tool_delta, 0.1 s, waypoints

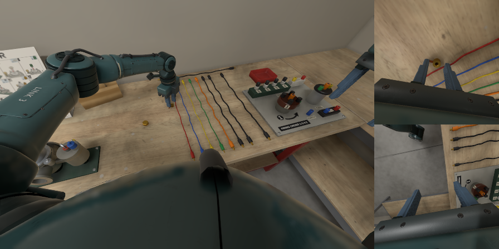R 364 214 212, 0 100 -1, -32 1 95, 75. L -79 487 510, 1 100 0, 50 0 86, 34. Base. Head 8 53. Camera 1316, 0 80 60, 100 0 0

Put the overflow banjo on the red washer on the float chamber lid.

R500500501500499500500 L500501506499500500500 B500500500 E499500
